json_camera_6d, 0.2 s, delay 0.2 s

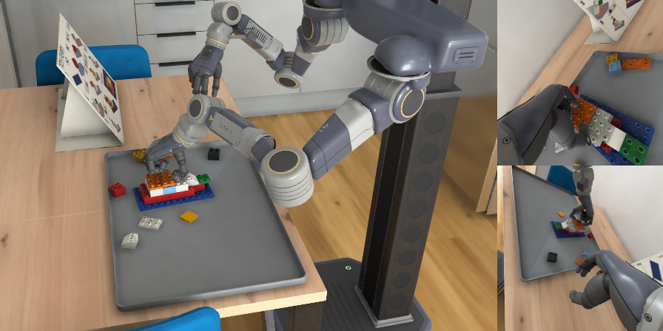R -112 -198 1720, -2 84 54, -51 46 -73, 36, tips 15 21 124, 23 73 126, 6 72 126, -10 40 66, -21 39 60. L -206 26 1511, -2 84 54, 98 13 -17, 22, tips 16 -21 106, 16 -73 108, 6 -43 74, -10 -40 66, -21 -39 59. Base. Camera 907, 2 -84 -54
{"right": {"position": [-0.112, -0.198, 1.720], "rotation": [0.859, 0.293, -0.420, -0.512, 0.455, -0.728], "gripper": 0.036, "thumb": [0.015, 0.021, 0.124], "index": [0.023, 0.073, 0.126], "middle": [0.006, 0.072, 0.126], "ring": [-0.010, 0.040, 0.066], "little": [-0.021, 0.039, 0.060]}, "left": {"position": [-0.206, 0.026, 1.511], "rotation": [0.219, -0.523, 0.824, 0.976, 0.135, -0.173], "gripper": 0.022, "thumb": [0.016, -0.021, 0.106], "index": [0.016, -0.073, 0.108], "middle": [0.006, -0.043, 0.074], "ring": [-0.010, -0.040, 0.066], "little": [-0.021, -0.039, 0.059]}, "base": [0.000, 0.000, 0.000]}

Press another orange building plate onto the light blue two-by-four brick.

{"right": {"position": [-0.112, -0.198, 1.720], "rotation": [0.859, 0.293, -0.420, -0.512, 0.456, -0.728], "gripper": 0.036, "thumb": [0.015, 0.021, 0.124], "index": [0.023, 0.073, 0.126], "middle": [0.006, 0.072, 0.126], "ring": [-0.010, 0.040, 0.065], "little": [-0.021, 0.039, 0.060]}, "left": {"position": [-0.208, 0.025, 1.511], "rotation": [0.495, -0.463, 0.735, 0.869, 0.286, -0.404], "gripper": 0.022, "thumb": [0.016, -0.021, 0.106], "index": [0.016, -0.073, 0.108], "middle": [0.006, -0.043, 0.074], "ring": [-0.010, -0.040, 0.066], "little": [-0.021, -0.039, 0.059]}, "base": [0.000, 0.000, 0.000]}
